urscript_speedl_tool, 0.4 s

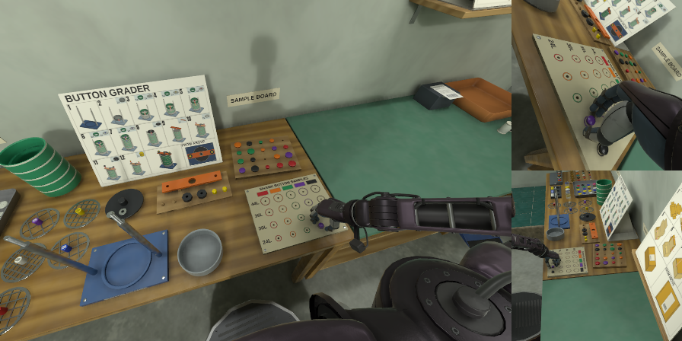R 190 559 253, 0 100 0, -72 0 69, 25, tips 12 20 104, 20 58 105, 5 57 105, -9 34 52, -18 33 47. Base. Head -20 51. Camera 582, 0 78 63, 100 0 0

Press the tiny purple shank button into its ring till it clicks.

speedl(in_tool([-0.001, 0.018, -0.028, 0.00, 0.00, 0.00]), a=5)
rq_move(181)
set_thumb([0.000, 0.000, 0.000])
set_index([0.000, 0.000, 0.000])
set_middle([0.000, 0.000, 0.000])
set_ring([0.000, 0.000, 0.003])
set_little([-0.001, 0.000, 0.002])
set_base([0.000, 0.000, 0.000])
set_head([0.00, 0.00])
